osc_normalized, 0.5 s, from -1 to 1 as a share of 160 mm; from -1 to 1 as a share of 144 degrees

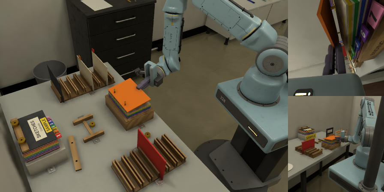R 501 -181 861, 89 43 -13, -13 -3 -99, 3. Base. Camera 806 508 1507, -32 -67 -67, -92 39 5

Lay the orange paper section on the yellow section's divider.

[0.000, 0.000, -0.041, 0.000, 0.000, 0.000, 1.00, 0.000, 0.000, 0.000]
